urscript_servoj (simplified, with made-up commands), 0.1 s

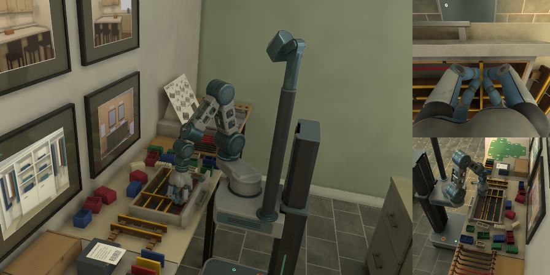R joints 46 -101 11 137 1 30 8, 337 100 838, 2 1 -100, 70 72 3, 7, tips 0 -13 156, 13 0 156, 0 13 156, -13 0 156. Torso joints 562. Base. Camera -83 1344 1749, 22 -88 -41, -96 -28 7
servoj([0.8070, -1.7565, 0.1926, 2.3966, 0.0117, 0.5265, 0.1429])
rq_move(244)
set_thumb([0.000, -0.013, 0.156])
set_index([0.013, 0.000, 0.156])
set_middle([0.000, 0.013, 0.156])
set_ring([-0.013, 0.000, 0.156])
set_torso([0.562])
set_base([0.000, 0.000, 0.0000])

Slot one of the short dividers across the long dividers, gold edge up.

servoj([0.8059, -1.7525, 0.2224, 2.4032, 0.0081, 0.4867, 0.1423])
rq_move(255)
set_thumb([0.000, 0.008, 0.143])
set_index([-0.022, 0.000, 0.129])
set_middle([0.001, -0.022, 0.128])
set_ring([0.022, 0.000, 0.128])
set_base([0.000, 0.000, -0.0002])
